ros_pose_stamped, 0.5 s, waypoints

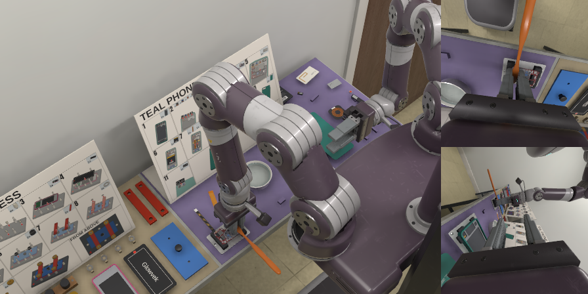R 271 -93 135, 0 100 -1, 1 1 100, 40. L 292 221 36, 1 0 -100, 0 100 0, 12. Base. Camera -296 679 1401, 48 -35 -81, -63 -77 -4
right_pose: {position: {x: 0.2713, y: -0.0933, z: 0.1345}, orientation: {x: -0.002, y: -0.709, z: -0.705, w: 0.004}}
right_gripper: {position: 0.0398}
left_pose: {position: {x: 0.2917, y: 0.2211, z: 0.0364}, orientation: {x: 0.001, y: 1.000, z: 0.002, w: 0.003}}
left_gripper: {position: 0.0118}
base: {forward: 0.0000, left: 0.0000, turn_left: 0.000}

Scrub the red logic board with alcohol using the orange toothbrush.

right_pose: {position: {x: 0.2717, y: -0.0931, z: 0.1344}, orientation: {x: -0.002, y: -0.709, z: -0.705, w: 0.005}}
left_pose: {position: {x: 0.3070, y: 0.2270, z: 0.0339}, orientation: {x: 0.001, y: 1.000, z: 0.002, w: 0.005}}
left_gripper: {position: 0.0000}
base: {forward: 0.0002, left: 0.0000, turn_left: 0.000}
